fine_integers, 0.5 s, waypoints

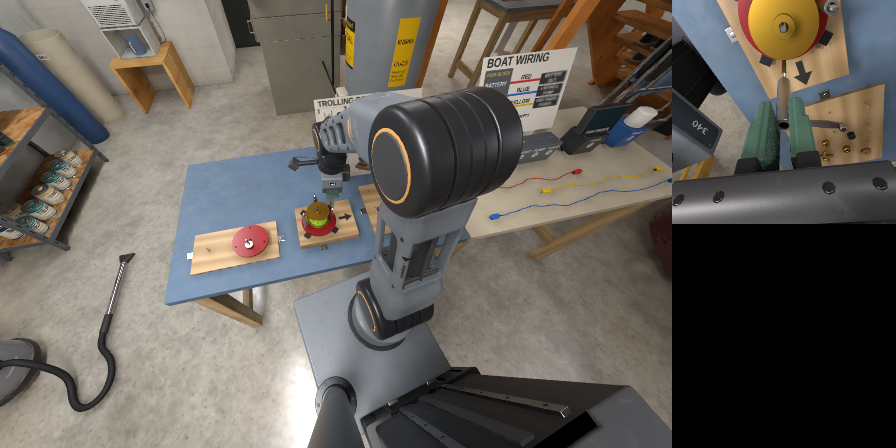R 407 -9 1027, 0 0 -100, 94 -33 0, 13. Base. Head -22 58. Camera 4 141 1536, 49 -20 -85, -37 -93 0
40657,-903,102701,25639,18155,61,1252,0,0,0,-3832,10131

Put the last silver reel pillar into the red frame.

40714,-920,98372,25636,18155,60,49,-3,1,6,-3828,10131
